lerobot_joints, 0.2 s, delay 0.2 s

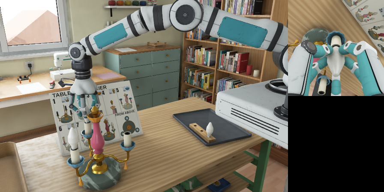R joints -46 64 50 0 66 143, 559 525 234, 0 0 -100, -12 -99 0, 29, tips 0 -23 145, 21 -7 146, 13 18 146, -13 18 145, -21 -7 145. Torso joints 850. Base. Camera -332 748 628, 82 -46 -34, -49 -87 -1
{"j1.pos": -46.3, "j2.pos": 64.2, "j3.pos": 49.6, "j4.pos": 0.2, "j5.pos": 66.1, "j6.pos": 142.8, "grip.pos": 18, "thumb_x.pos": 0.0, "thumb_y.pos": -22.7, "thumb_z.pos": 145.4, "index_x.pos": 21.2, "index_y.pos": -7.1, "index_z.pos": 145.7, "middle_x.pos": 12.8, "middle_y.pos": 18.0, "middle_z.pos": 145.6, "ring_x.pos": -13.0, "ring_y.pos": 17.9, "ring_z.pos": 145.3, "little_x.pos": -21.3, "little_y.pos": -7.0, "little_z.pos": 145.4, "t1.pos": 850.2, "forward.pos": 0.0, "left.pos": 0.0, "turn_left.pos": 0.0}

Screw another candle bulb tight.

{"j1.pos": -46.3, "j2.pos": 63.7, "j3.pos": 50.5, "j4.pos": 0.0, "j5.pos": 65.3, "j6.pos": 166.8, "grip.pos": 20, "thumb_x.pos": 0.0, "thumb_y.pos": -24.7, "thumb_z.pos": 145.0, "index_x.pos": 23.5, "index_y.pos": -7.8, "index_z.pos": 145.3, "middle_x.pos": 13.9, "middle_y.pos": 19.9, "middle_z.pos": 145.3, "ring_x.pos": -14.2, "ring_y.pos": 19.1, "ring_z.pos": 145.1, "little_x.pos": -23.3, "little_y.pos": -7.0, "little_z.pos": 144.9, "t1.pos": 850.3, "forward.pos": 0.0, "left.pos": 0.1, "turn_left.pos": 0.0}
